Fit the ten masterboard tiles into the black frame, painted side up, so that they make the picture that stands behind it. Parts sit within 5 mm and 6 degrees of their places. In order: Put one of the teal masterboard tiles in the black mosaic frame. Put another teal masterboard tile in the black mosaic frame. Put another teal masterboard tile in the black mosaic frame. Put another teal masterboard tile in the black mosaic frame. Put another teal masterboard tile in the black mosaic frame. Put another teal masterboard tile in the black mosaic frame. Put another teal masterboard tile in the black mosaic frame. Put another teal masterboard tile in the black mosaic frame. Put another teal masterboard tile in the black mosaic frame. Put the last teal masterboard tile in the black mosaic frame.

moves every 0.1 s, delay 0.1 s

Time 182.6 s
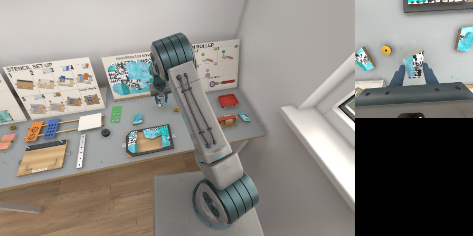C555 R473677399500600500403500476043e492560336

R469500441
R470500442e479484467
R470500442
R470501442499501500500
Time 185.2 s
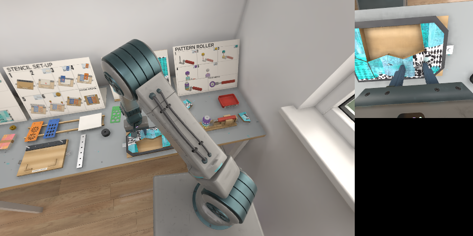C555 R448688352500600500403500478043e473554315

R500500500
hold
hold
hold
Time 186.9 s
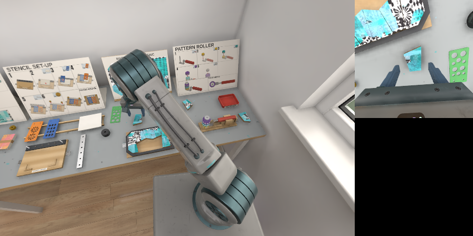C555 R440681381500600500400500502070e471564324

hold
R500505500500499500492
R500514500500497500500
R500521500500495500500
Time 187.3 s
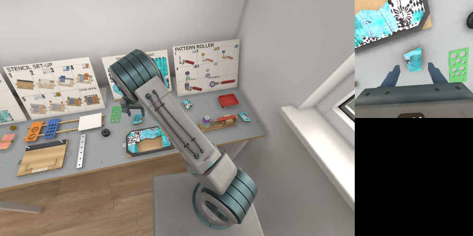C555 R439682381500600500400500502062e471564324

R500522500500495500500
R500516500500496500500
R500508500
R500502500500499501482
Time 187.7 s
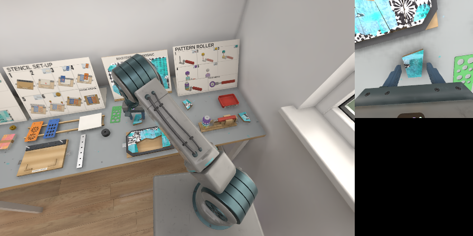C555 R439690381501600500400501495062e470569327

hold
R501501500500500500500
R500501500500500500497
hold
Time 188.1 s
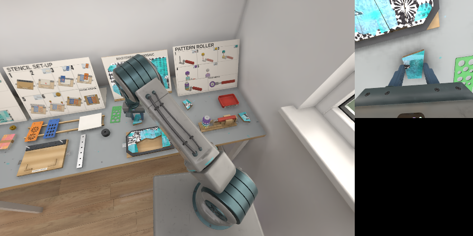C555 R439691381500600500400500494045e470570327

hold
R500500500500500500496
R500500500500500500509
hold
hold
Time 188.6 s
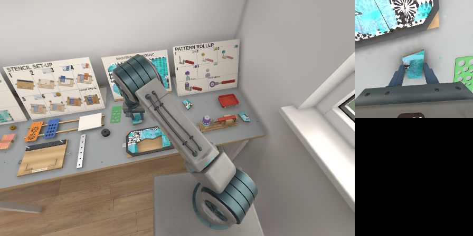C555 R439691381500600500400500494045e470570327

R501484499500502500500
R503468497500506500500
R509463489500523500500
R516473480500542499500
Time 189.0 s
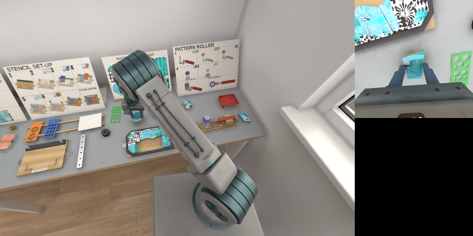C555 R440683380500600500400500501045e471565325

R520486475499553499500
R521495473499556500500e491485471
R523500473500557500500e490489472
R522500473500557499500
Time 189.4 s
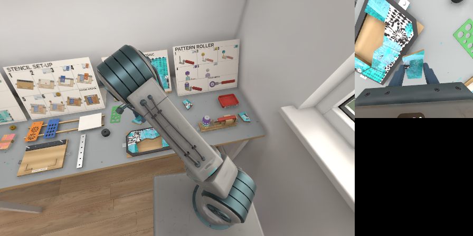C555 R448677370499600500427500568045e470556314

R522499473500557499500
R522500473499557500500
R522500473499557500500
R522500473499557499500
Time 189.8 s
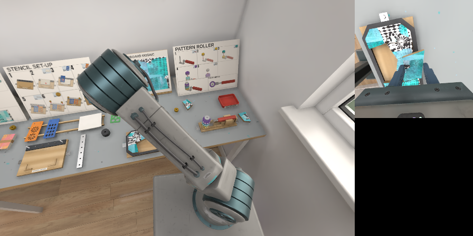C555 R457677359499600500498500600045e467552304

R522500473500557499500
R522501473500557499500
R523503473500557500500
R521506474500555500500
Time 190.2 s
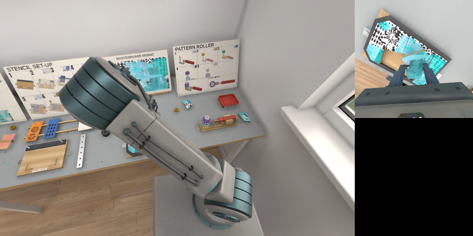C555 R465677348500600500571500570045e465550295

R516514479500542500500e489508491
R511520487499527499500e487513500
R505516494499513499500
R502506498
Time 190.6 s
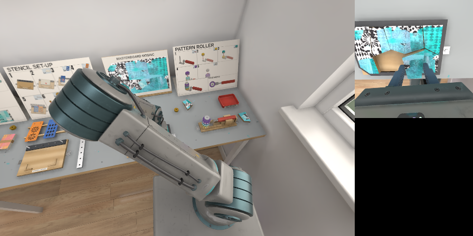C555 R471683341500600500597500525045e462552291

hold
hold
hold
R499501500
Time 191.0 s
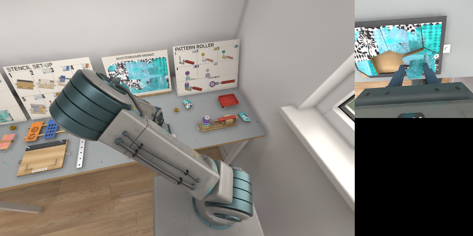C555 R472684340500600500597500523045e461553291

R498503500
R498507500500501500500
R500509500
R502507501
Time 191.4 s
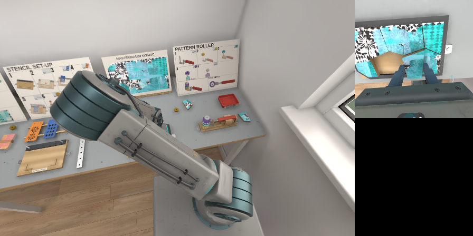C555 R471686340501600500597500523045e460554292

R502503503
R501501503
R500501501
R500501500
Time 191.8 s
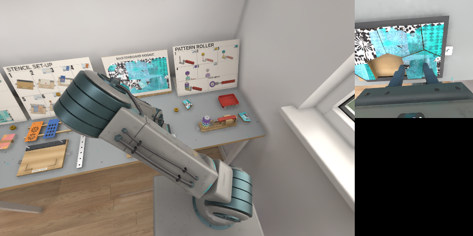C555 R471687341500600500597500523045e460555294

R501501500500500500510
R501500500500500500507
hold
hold
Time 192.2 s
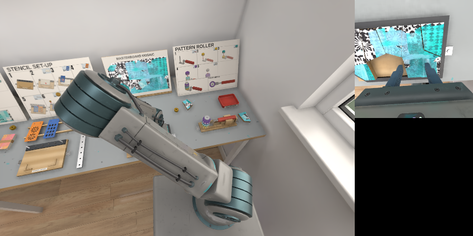C555 R472687341500600500597500523052e460556294

R500500500
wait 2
R503485505500499500500
R508472514500498500518
R519475532500497501500
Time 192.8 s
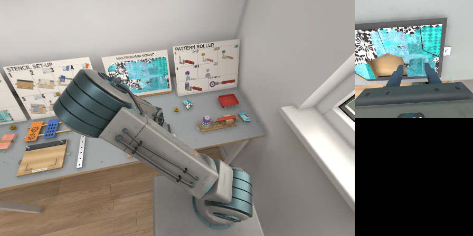C555 R472684343500600500597500523052e460555294

R529490548500495500500
R535499559500494500500
R536500560500494500500
R537500559500494500500
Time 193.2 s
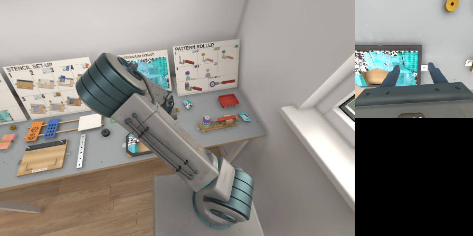C555 R484679362500600500595500530070e466554304

R536500559501494500500e514520544
R535500559501494500500
R536500559501494500500
R536500559500494500500
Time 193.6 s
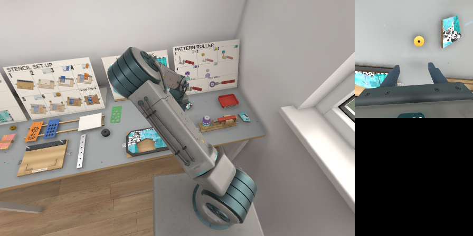C555 R498679386500600500592500538070e472562322

R535501557500495501500
R529504548501496501500
R522507536501497500500
R511505519
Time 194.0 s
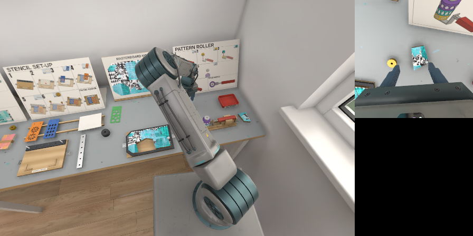C555 R511681406500600499590500544070e482572339

R503502507501499500500
hold
hold
R500500500500500500500
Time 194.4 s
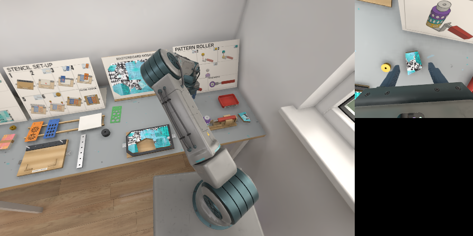C555 R513681410500600500589500546070e485575342

R500505500500497500500
R500513500500492500500
R499519500500491500491
R500520500500494500500
R500515499500497500500
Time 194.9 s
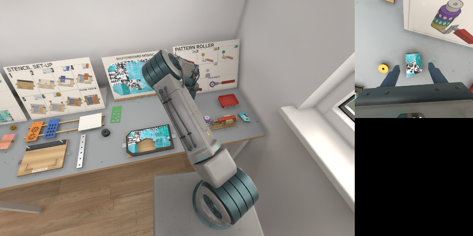C555 R513686410500600500585500553064e485577344

hold
R500502500500500500482
R500501500500500500500
hold
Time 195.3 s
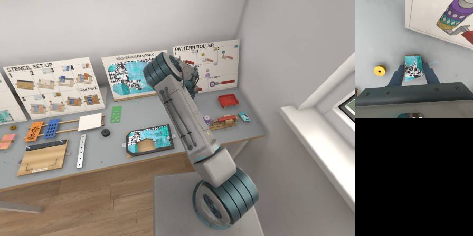C555 R513690410500600500583500555044e486579345

hold
R499485499500499500500
R496469495500495500500e496480487
R484464481501480500500e492467476
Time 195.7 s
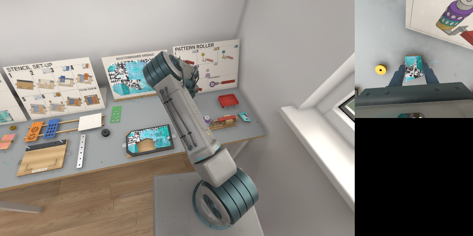C555 R513686409500600500583500556044e486578344

R472474466500463500500e490462469
R461487454500451500500
R458495450500446500500
R457499448500444500500
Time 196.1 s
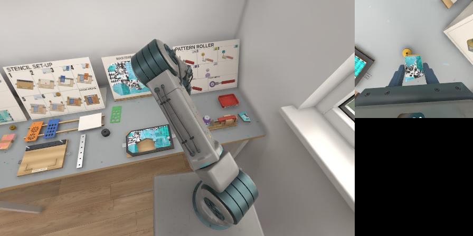C555 R501677395500600500543500590044e482563333

R457499448500444500500
R457499447500444500500
R457499447500444500500
R457499448500443500500
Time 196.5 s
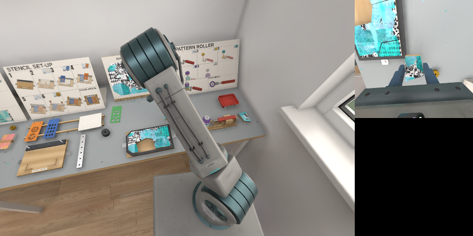C555 R484677374500600500466500594044e482551320

R456499448500444500500
R456500448500444500500
R457500447500444500500
R458501449500446500500
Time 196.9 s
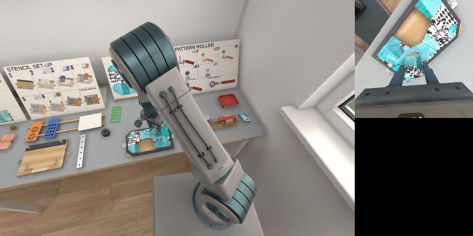C555 R466677353500600501409500541044e482544310

R461504452500450500500
R472513465500463500500
R484520479499478500500
R494516492499491500500
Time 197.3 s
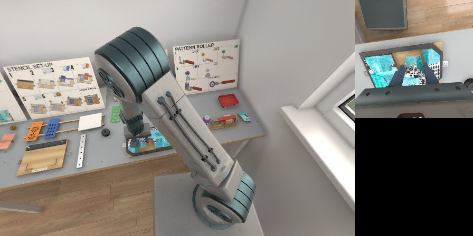C555 R452681337500600501402500481044e478543304

hold
R500500500
hold
hold
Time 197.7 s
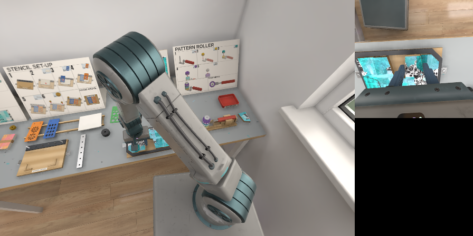C555 R451683335500600500403500476044e476546306

R501501501500501500500
R501503502
R501507502
R500509501
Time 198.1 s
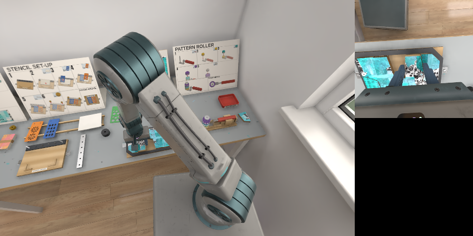C555 R451684336500600500403500477044e476546306

R499507501
R497504503
R498502503
R499503501
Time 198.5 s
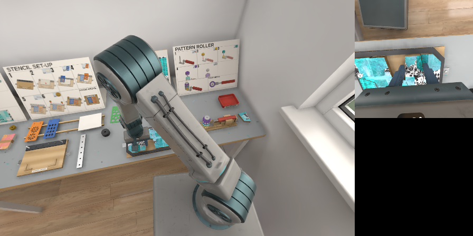C555 R451687337500600500403500477044e474548308

hold
R500501500500500500507
hold
hold
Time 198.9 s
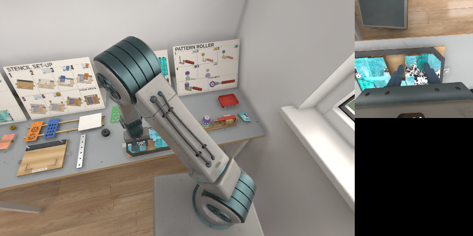C555 R451688337500600500403500477051e474549308

hold
hold
hold
R503484501500502500500
R509469503500506500519
